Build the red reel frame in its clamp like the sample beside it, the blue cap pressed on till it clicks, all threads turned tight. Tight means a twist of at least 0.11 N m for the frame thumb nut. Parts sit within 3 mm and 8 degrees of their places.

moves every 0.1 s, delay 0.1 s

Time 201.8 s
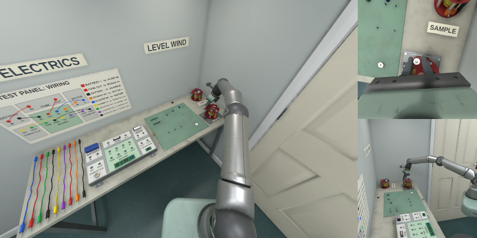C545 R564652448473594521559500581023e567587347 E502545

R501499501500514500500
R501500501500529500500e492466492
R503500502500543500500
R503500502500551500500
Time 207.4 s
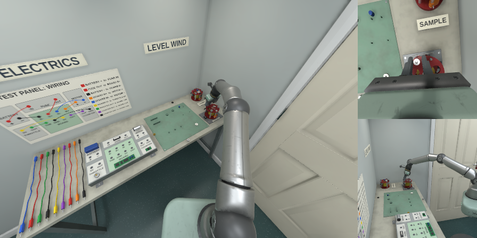C545 R564651449480594528582500557023e565577345 E502545

R499501499500479500500
R500501500500496500477
R500500500500514500500
R503500503500530499500
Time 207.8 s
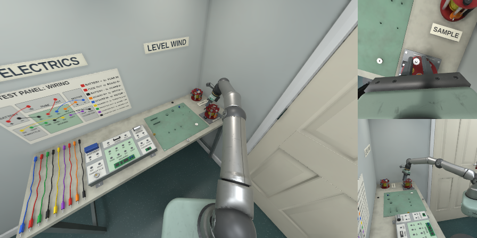C545 R563651448471594519558501581016e567588348 E502545

R503500503500543499500e482460490
R504500502500551499500
R504500502500554500500
R503500501500554500500
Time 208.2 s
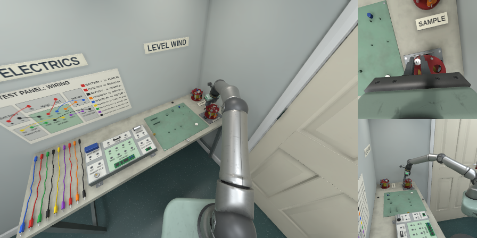C545 R564651449491594532597500525015e556571344 E502545

R503500501500554499500
R503500500500554499500
R502500500501553500500
R502500500501552500500
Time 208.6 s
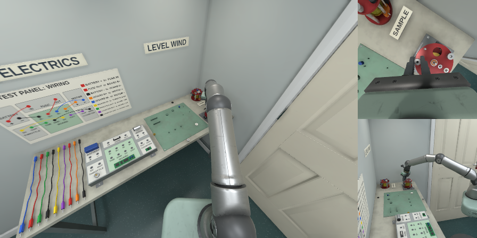C545 R565651449515594530590500456015e543572345 E502545

R501500500501546500500
R500500501501536499500
R500500501501520499500
R499500502501504500510
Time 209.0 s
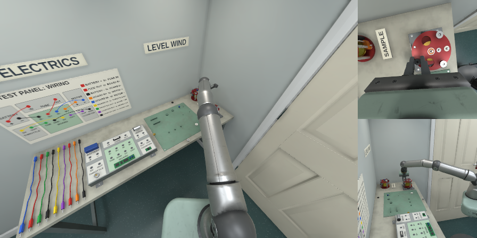C545 R566651448531594513542499409015e539589350 E502545

R499500503501487501508
R499500503501471500500
R499499501501458500500
R498500501500450500500
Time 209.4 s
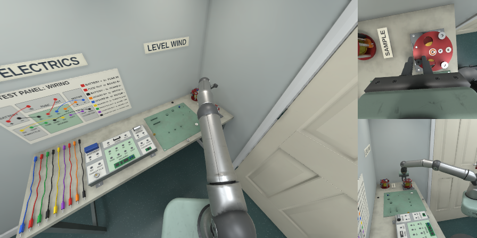C545 R566652449528594519556500417023e538583349 E502545

R499500500500447500500
R498500500500446500500
R498499501500446500500
R498500501500447500500
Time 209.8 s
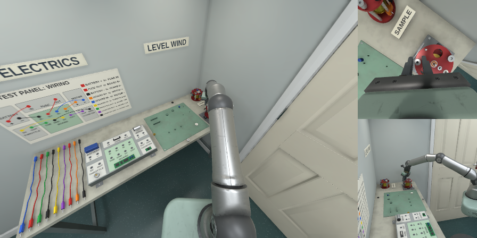C545 R565652449503594534600500491023e553570344 E502545

R498500500500447500500
R499499499500447500500
R500500499500454500500
R500501499500464501500
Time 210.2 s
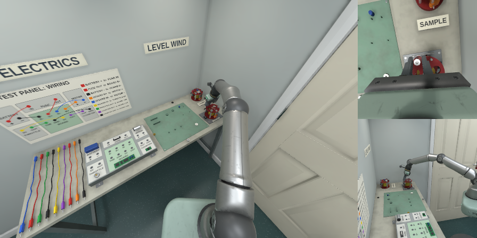C545 R564651449481594528582500558023e564577345 E502545

R499501499500479500500
hold
hold
hold
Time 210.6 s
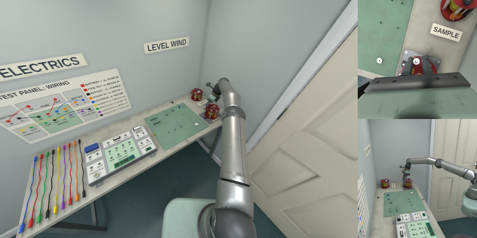C545 R564651449472594520557500582023e567589348 E502545

hold
R500500500
R500500501500508500477
R501500501500522500500
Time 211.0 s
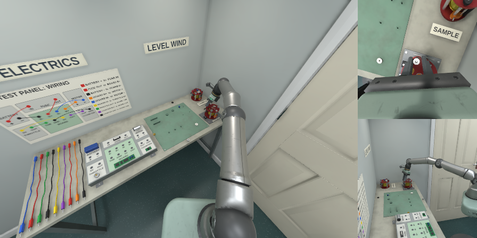C545 R564652449473594521561500579024e567587347 E502545

R501500501500536500500
R501500501500546500500
R502500501500551500500
R504500501500553500500e459482498
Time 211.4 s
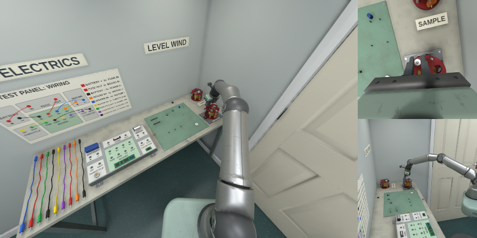C545 R564652449488594532594500535016e563574344 E502545

R503500500500554500500
R503500500500554500500
R502500499499554500500
R502499499500553500500
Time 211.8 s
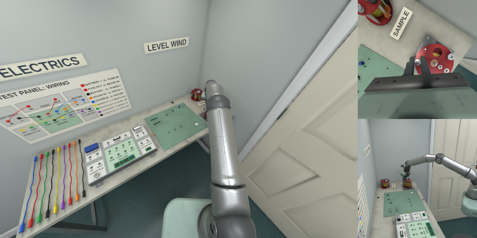C545 R565652449518594528585500447016e541574345 E502545

R501499500500549500500
R500499500500542500500
R499499501501528500500
R499500501501512500500
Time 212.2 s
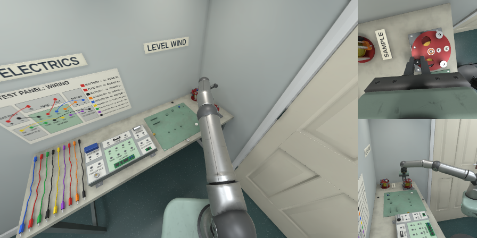C545 R566652448531594513541499409016e538588350 E502545

R499500502501495501510
R498500503501478501508
R498500503501463501500
R497500503500453500500
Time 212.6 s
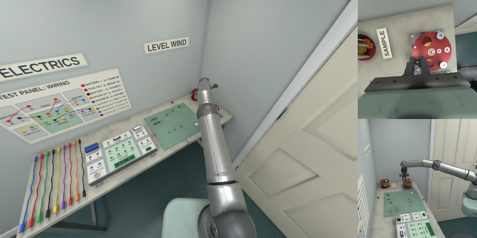C545 R566652449529594519555500417015e538586350 E502545

R497500503500447500500
R497500502500446500500
R498500500500446500500
R497500500500446500500
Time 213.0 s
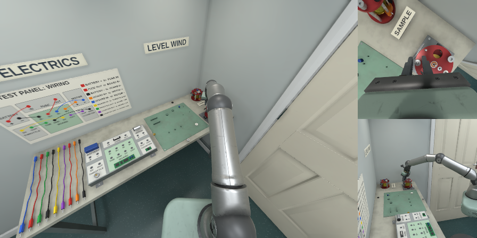C545 R565652449507594534598500480024e545571344 E502545

R498500500500446500500
R499500499500447500500
R499500499500451501500
R499500499500458501500
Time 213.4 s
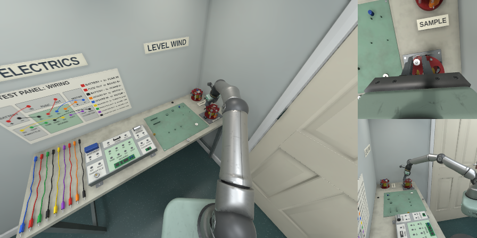C545 R564651449478594526577500564024e565579345 E502545

R500501499500471500500
R500501499500487500500
R499500500500505500476
R500500501500522500500
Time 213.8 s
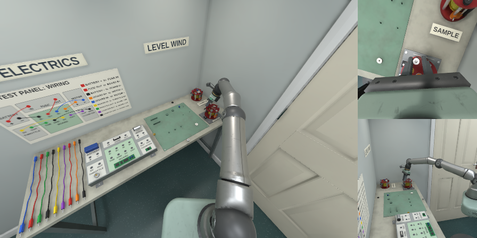C545 R564652449472594521561500579022e567587347 E502545

R501500502500536499500
R503500504500547499500
R503500503500553500500
R503500503501554500500
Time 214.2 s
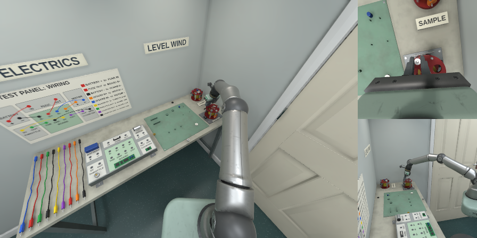C545 R564652449491594532597501526015e559572344 E502545

R503500502501554500500
R503500502501555500500
R503499501500555500500
R503499501500554499500
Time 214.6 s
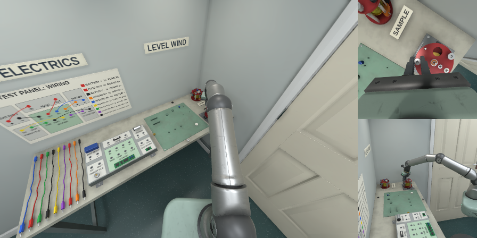C545 R565652449517594528585500447015e542574346 E502545

R502499501501550499500
R501499502502542499500
R501499502502529499500
R500499503502513499500
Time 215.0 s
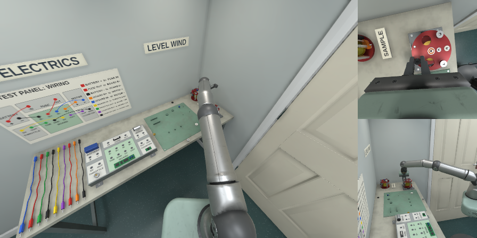C545 R566652448531594513542499409015e539587350 E502545

R500499503502496500510
R499499504501479500508
R499500503501464500500
R499499501501453500500
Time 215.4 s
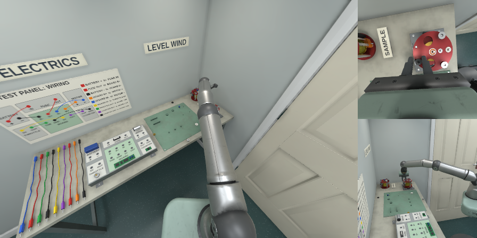C545 R566652449528594518556500417024e539586350 E502545

R499499501500448500500
R499500501500447500500
R498500501500447500500
R498499500500446500500
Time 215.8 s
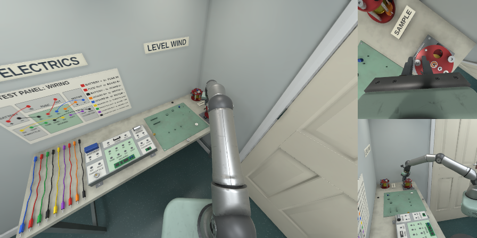C545 R565652449506594533598500480023e546571344 E502545

R498500500500446500500
R499500500500447500500
R499500499500451500500
R500501499500458501500
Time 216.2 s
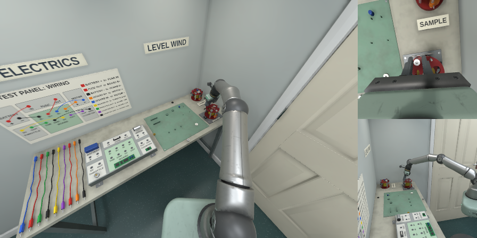C545 R564651449481594528582500557023e563576345 E502545

R500501499500471501500
R500501500501487500500
hold
hold
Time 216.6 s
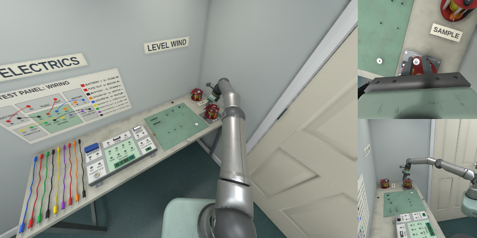C545 R564651449471594520557500582024e567589348 E502545

hold
R501501501500515500476
R501501501500531500500
R502500501500543499500
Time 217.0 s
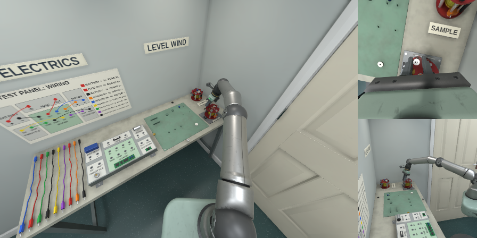C545 R563652449474594523569501572016e567585347 E502545

R504500502499550499500
R504500501500553500500e463476496
R504499500500554500500
R503499500500554500500
